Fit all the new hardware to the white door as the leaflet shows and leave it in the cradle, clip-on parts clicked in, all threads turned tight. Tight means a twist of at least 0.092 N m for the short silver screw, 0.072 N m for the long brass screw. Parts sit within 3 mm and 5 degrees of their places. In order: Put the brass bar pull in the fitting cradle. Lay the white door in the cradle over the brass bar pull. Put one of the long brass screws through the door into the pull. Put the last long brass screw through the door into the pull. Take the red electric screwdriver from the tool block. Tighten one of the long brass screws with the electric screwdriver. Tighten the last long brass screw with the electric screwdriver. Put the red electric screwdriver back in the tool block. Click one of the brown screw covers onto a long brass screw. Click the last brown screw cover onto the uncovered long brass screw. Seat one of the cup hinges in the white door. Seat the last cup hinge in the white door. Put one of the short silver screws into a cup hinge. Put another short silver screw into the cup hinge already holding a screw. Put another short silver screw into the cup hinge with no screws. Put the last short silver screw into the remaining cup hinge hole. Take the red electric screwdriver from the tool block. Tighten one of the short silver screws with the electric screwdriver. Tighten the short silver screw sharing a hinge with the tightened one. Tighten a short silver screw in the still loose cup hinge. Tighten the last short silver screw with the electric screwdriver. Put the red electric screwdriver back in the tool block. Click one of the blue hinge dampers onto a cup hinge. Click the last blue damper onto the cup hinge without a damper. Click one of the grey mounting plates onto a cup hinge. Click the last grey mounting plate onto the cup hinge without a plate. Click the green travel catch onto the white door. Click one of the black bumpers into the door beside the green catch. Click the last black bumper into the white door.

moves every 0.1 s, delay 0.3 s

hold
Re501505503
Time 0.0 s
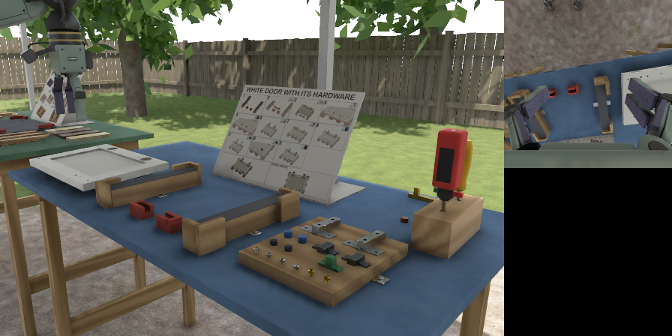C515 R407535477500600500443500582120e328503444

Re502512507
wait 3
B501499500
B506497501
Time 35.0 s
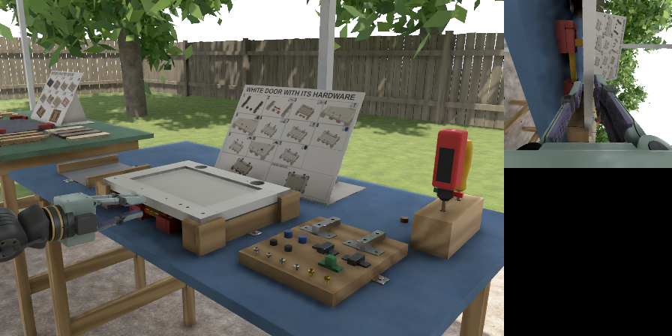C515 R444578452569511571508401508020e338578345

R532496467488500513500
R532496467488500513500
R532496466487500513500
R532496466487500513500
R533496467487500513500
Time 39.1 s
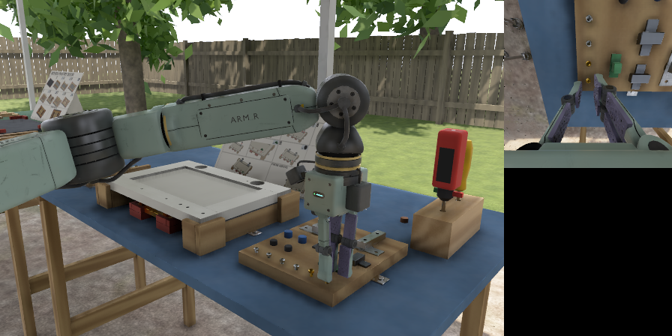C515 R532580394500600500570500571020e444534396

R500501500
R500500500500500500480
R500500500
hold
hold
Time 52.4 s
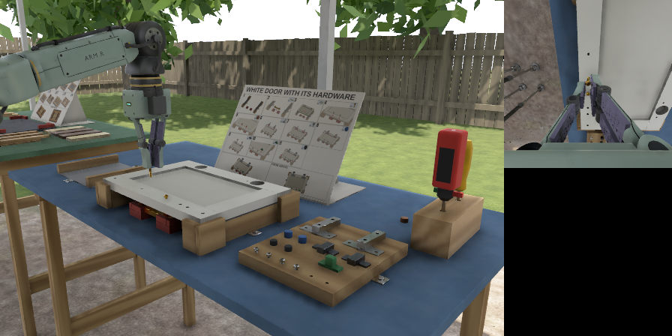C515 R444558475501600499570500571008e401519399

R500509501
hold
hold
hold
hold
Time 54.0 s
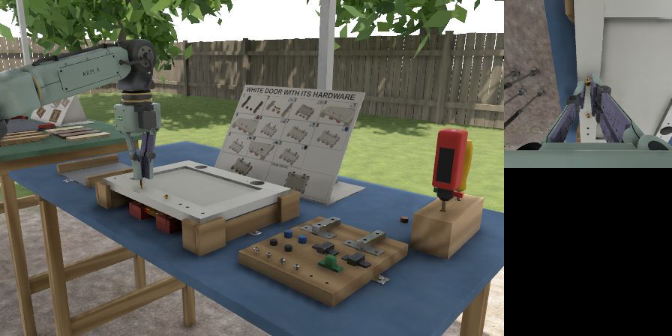C515 R441566478500600500570500571008e400523399

R500506500
R500506500
R500505500
R501505500
R501505500
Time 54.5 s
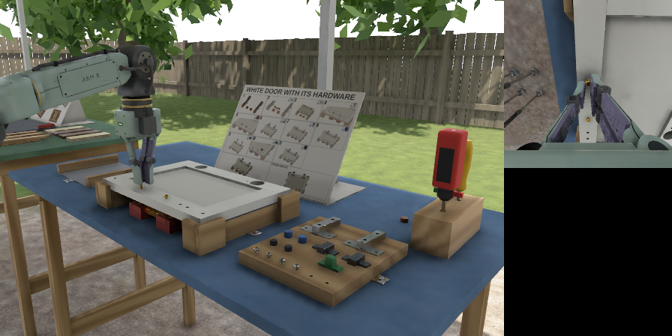C515 R441569478500600500570500571008e399525399

R500504500
hold
hold
hold
R500500500500500500511
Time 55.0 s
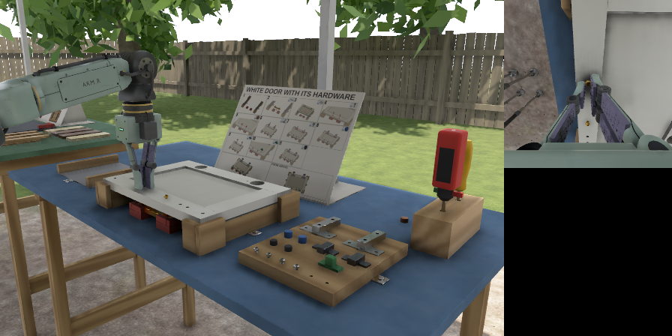C515 R441571478500600500570500571008e399526400

hold
hold
R500500500
hold
hold
R500495500
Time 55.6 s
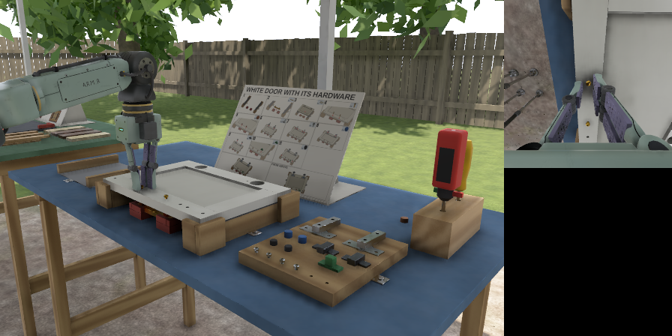C515 R441571478500600500570500571019e399526400

R500488500
R505483496500502500540
R513484489500506500540e498490497
R523486480500510500540e495490497
R532485471500514500538e496492498
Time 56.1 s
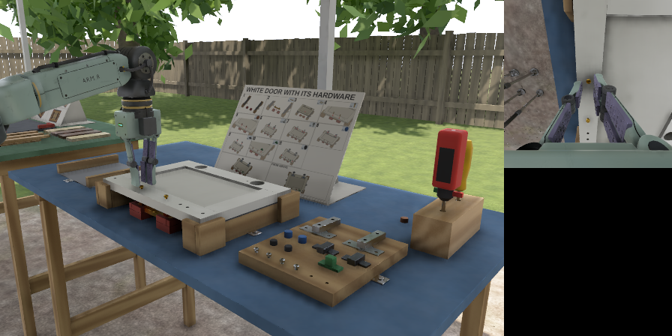C515 R442567477500600500571500571020e400524399

R537485467500516500500e500493499
R540484465499517500500e504492498
R540484465499516500500e510492500
R541483464499517499500e512493500
R541484464499517499500e514494500
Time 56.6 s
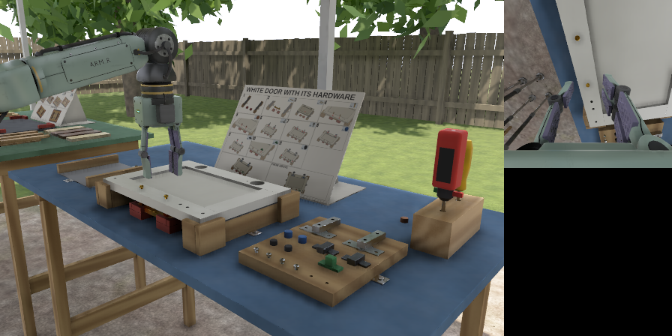C515 R459559462500600501586500550058e399519398

R540484465500517500500e518492500
R540484466500517500500e522492500
R540484466499517500500e525492499
R540485466499516500500e526493498
R540484465500516500500e527492497
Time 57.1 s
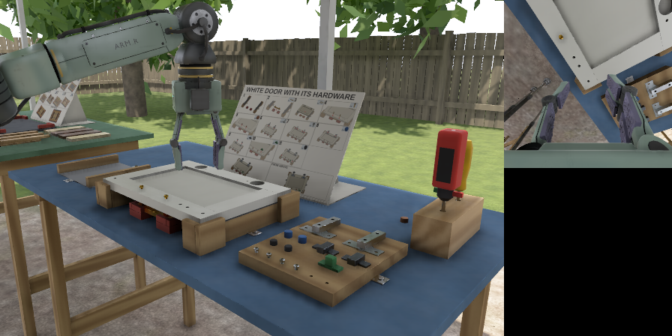C515 R481550442500600501598500520062e407515398

R540483464500517500500e528491495
R540484465500517499500e530490494
R540484465499517499500e533492493
R540484465499517500500e536491490
R539485466500516500500
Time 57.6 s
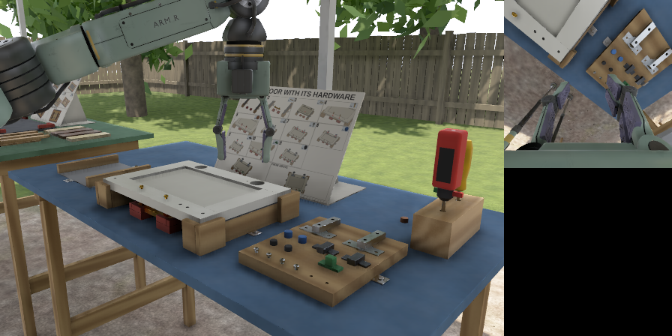C515 R503541423500600501599500488062e423510396

R539484466500516500500
R540484465500517500500
R540484465500517499500e538490480
R540484466500517499500e538489476
R538484466501516499500e539490474
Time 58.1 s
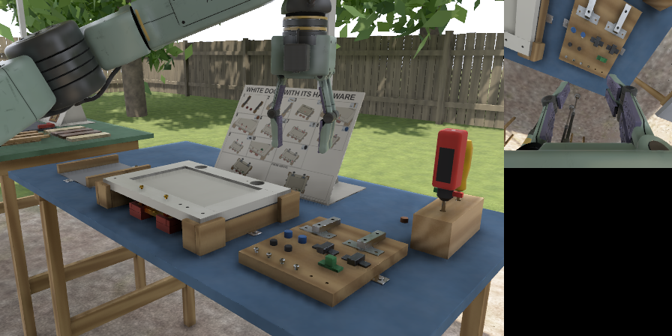C515 R525532404499600500590500457062e444506389

R534487469501514500500e536493473
R526490477500511500500e528494476
R516494486500507499500
R507497495
hold
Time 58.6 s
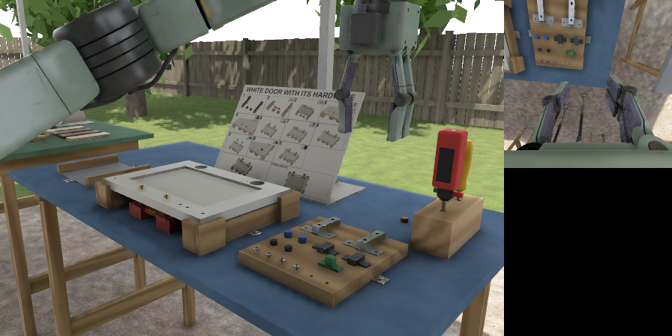C515 R544524387499600500575500434062e464501375

R500500500500500500500
hold
B503500500
B511501500
B523502500
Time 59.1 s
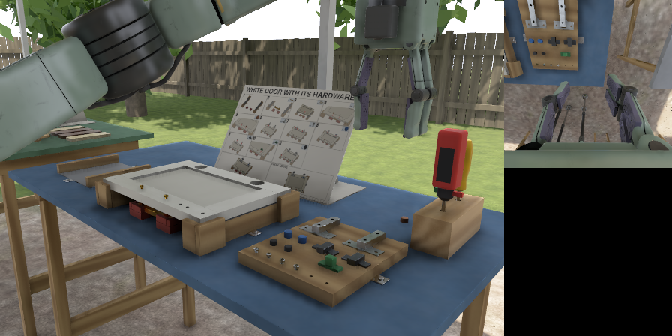C515 R546523386500600500573500432062e466501373

B535503500
B545503500
B554504500
B559505500
B562505500
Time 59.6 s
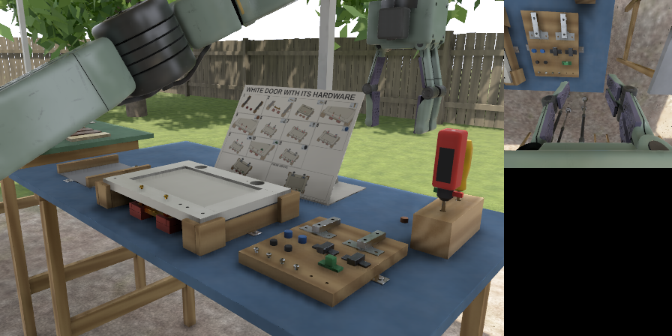C515 R555523397500600500573500432062e475501384

B563504499
B563504499
B560504500
B555504500
B546504500
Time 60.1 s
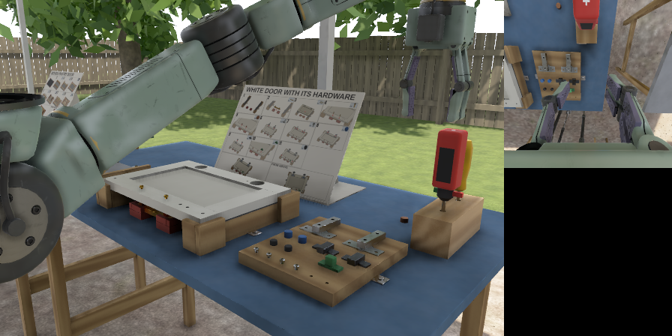C515 R578524422500600500573500432062e497501410

B536503500
B524502500
B513501500
hold
hold
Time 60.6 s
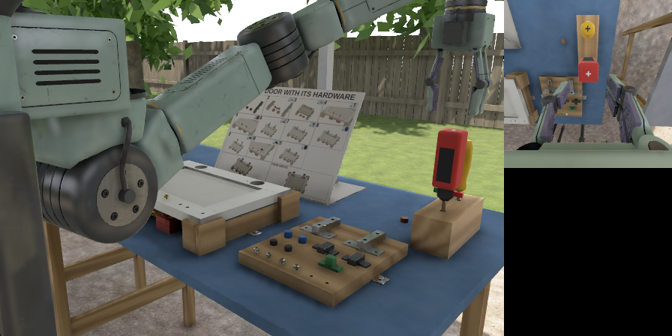C515 R593524441500600500573500432062e512501428

hold
hold
hold
hold
hold
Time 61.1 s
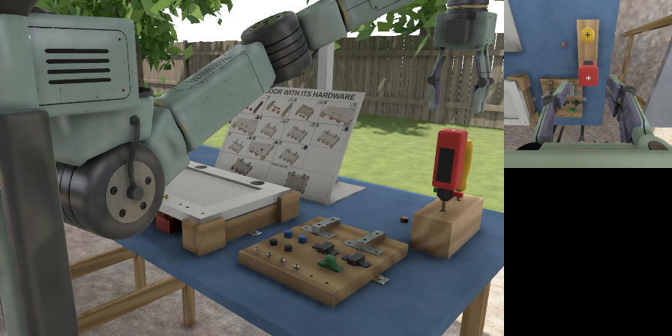C515 R593524441500600500573500432062e512501429

R501512500
R501526499
R501537500
R500540500500499500500e490519517
R500542499e490519516
R500541499e492521514
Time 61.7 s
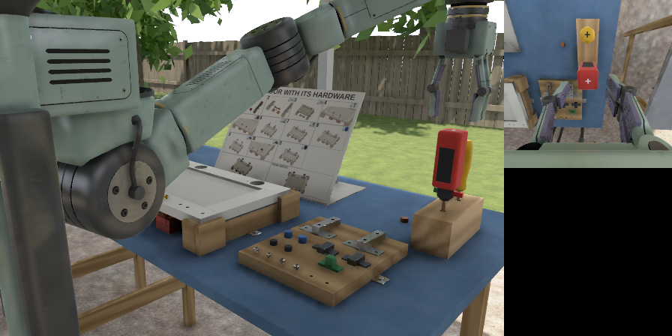C515 R594531441500600500573500432062e510506433

R500534500e496517510
R500526501
R500514500
hold
hold
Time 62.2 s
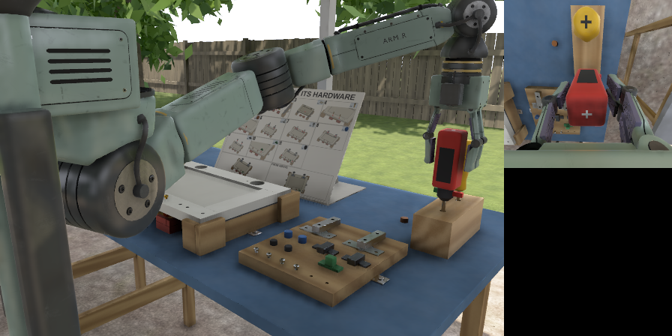C515 R594552441500600501574500433062e507516440

R500499500500500500460
R500500500500500500460
R500500500500500500460
R500500500500500500460
R500500500500500500460
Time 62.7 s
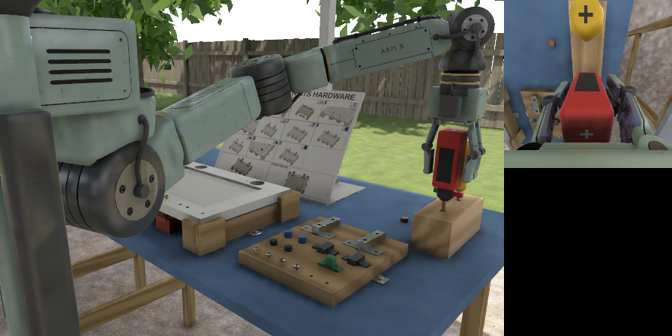C515 R594554441500600500574500433058e506517440

R500500500500500500460
R500500500500500500490
R500500500499500500490
R500500500499500500490
R500500500500500500500
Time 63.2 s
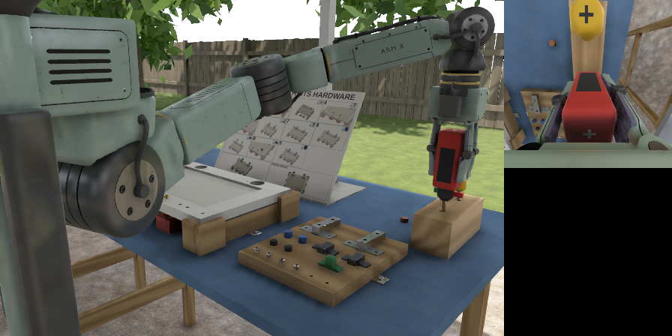C515 R593554441500600501574500433042e506517440

hold
hold
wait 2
R500484500
R500468500
R500460499e506478488
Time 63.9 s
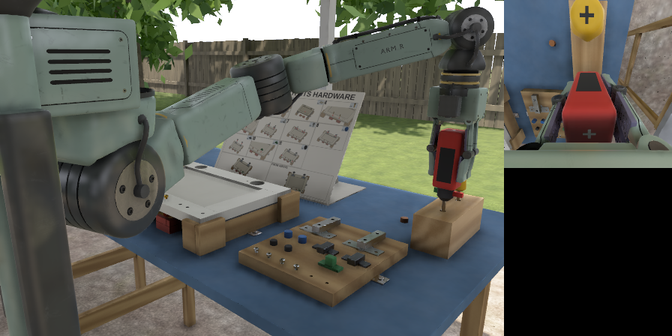C515 R593554441500600500574500433041e506517440

R498462499e504480489
R486472503500498500500e490485500
R471483507500497500500
R457491512500495500500
R449497513499494500500e451501525
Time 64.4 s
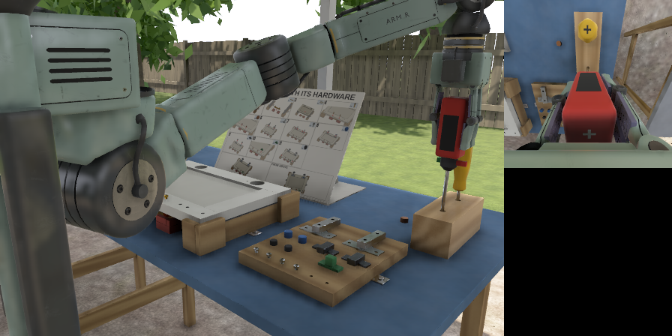C515 R590536442500600500575500434042e507508437

R446500514499494500500e448502523
R446499513499495501500e448500517
R444499513500494501500e443491511
R445499514500494501500e443490506
R445499514499494501500e446496504
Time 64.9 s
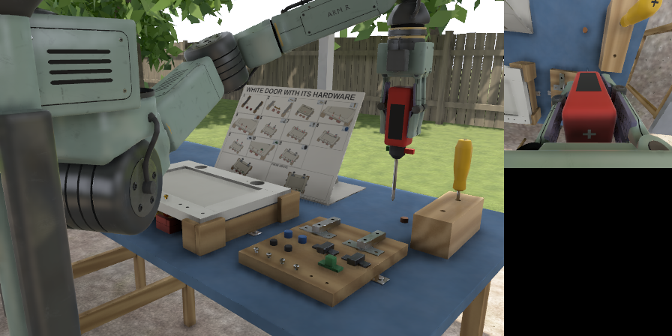C515 R565535448501600500581500441041e480508448

R445499514499494501500e448503503
R446499513499494501500e450505500
R446500513499494501500e449504496
R446499513499494500500e447493487
R445499514500494500500e447493484
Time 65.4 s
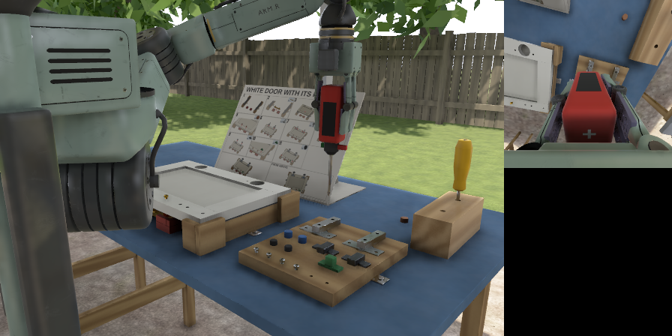C515 R535535455501600501587500451041e451506450

R445499513500494501500e450500484
R445499513500495501500e455504484
R446500514499495501500e455496476
R445499514499494500500e457495473
R445498513500494500500e461502476
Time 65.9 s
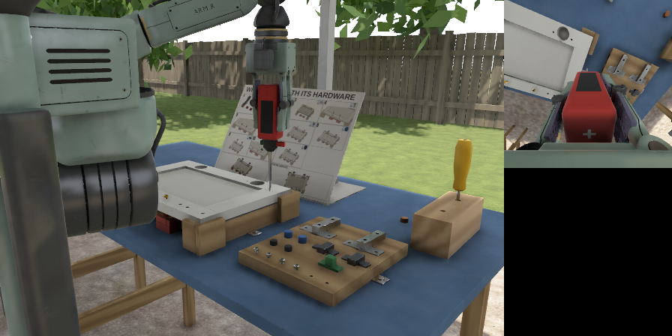C515 R506535462500600501592500460041e423506443

R447499513500494500500e465505477
R447500514500494501500e468496471
R446499514500494501500e470496470
R445498513500494500500e473502474
R446499513500494500500e476508478
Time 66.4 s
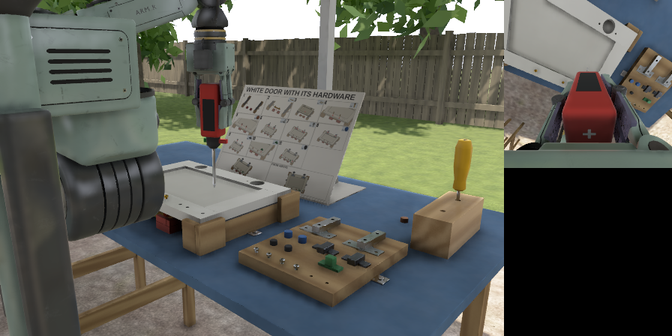C515 R476535470501600500596499470041e402505428

R447499513500495501500e481505479
R450499512500495501500e485493475
R462501510500496501500e489491479
R474502506501497501500e493498488
R487502504e496501495
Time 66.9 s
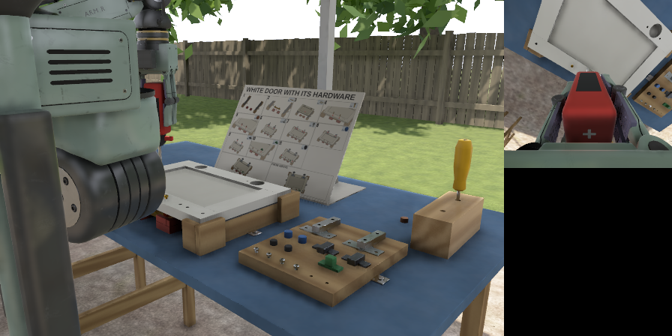C515 R445535477501600499598499482041e390506414

R496500501500499500500e499500499
Re501498500
hold
hold
hold
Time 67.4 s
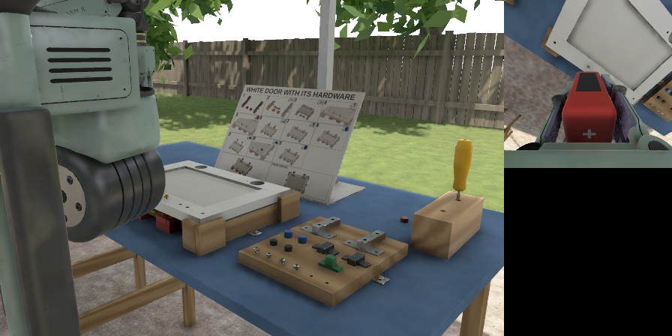C515 R440536478500600500599500484041e388506411

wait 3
R500501500
R500504499500500499500
R500506499
R500506499501500499500
R499506499
R500507500
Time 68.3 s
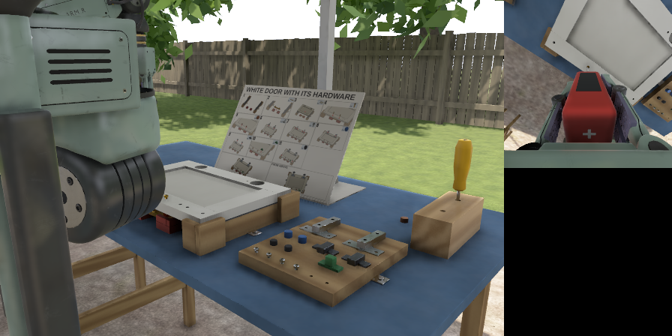C515 R440537478501600500599499484041e387507411

hold
R500508501
hold
hold
hold
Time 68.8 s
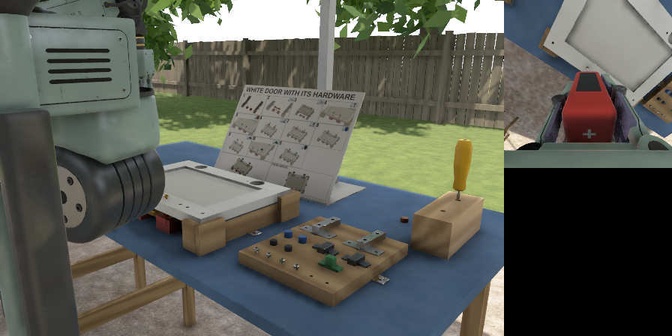C515 R440538478502600502599499484042e386508410

hold
R500508500
hold
hold
hold
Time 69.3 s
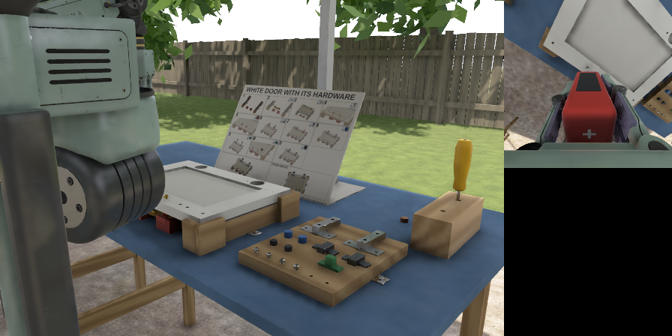C515 R440538478502600502599499484042e386508410

hold
R500508500
hold
hold
R500508501
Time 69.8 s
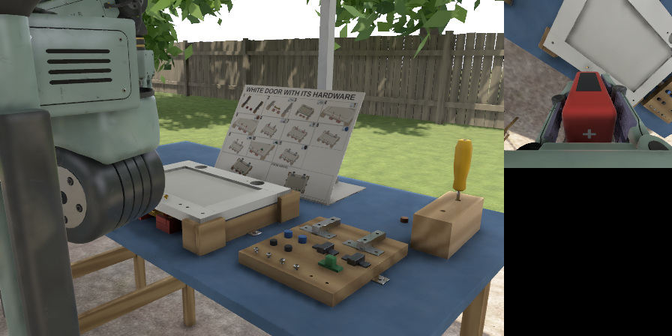C515 R440538478502600502599499484042e386508410

hold
hold
R500508500
hold
hold
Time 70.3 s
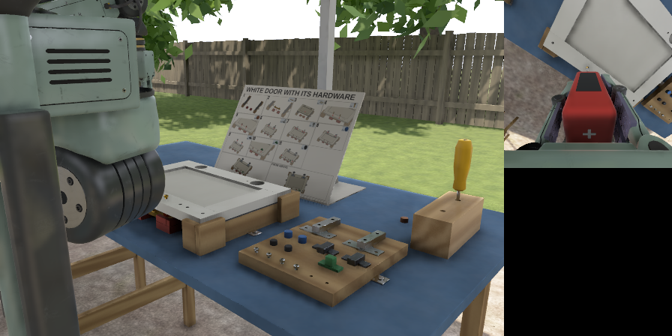C515 R440538478502600502599499484042e386508410

R500508501
hold
R500508500
hold
hold
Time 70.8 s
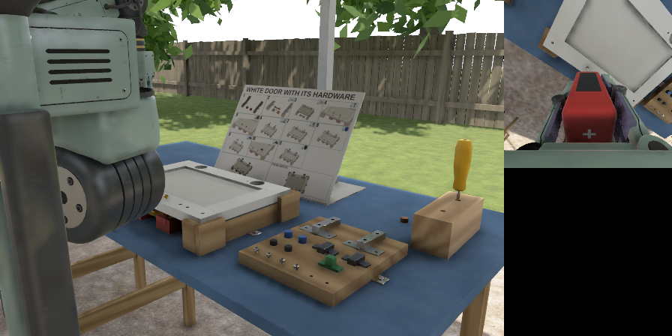C515 R440539478502600502599498484042e386508410

hold
R500508501
hold
R500508500
hold
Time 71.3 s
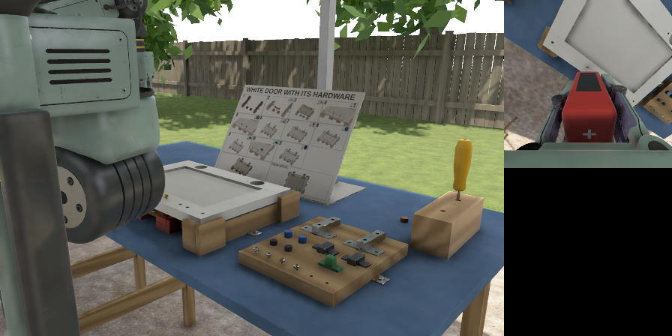C515 R440539478502600502599498485042e386509410

R501508500499503501500
hold
hold
hold
R500500500499500501500
